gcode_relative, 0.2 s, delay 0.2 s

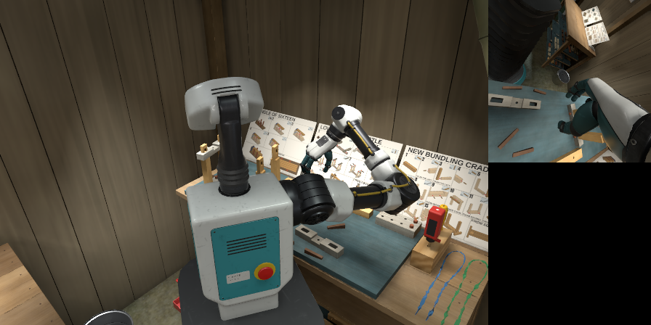R 403 -380 303, 18 1 -98, -5 100 0, 53, tips 15 13 124, 24 80 125, 6 81 125, -10 40 66, -22 39 59. Base. Camera -654 102 960, 87 -18 -47, -23 -97 -7

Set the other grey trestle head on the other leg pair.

G91 G1 X-16.9 Y4.1 Z-58.9 A0.2 B0.3 C6.2 S52.3
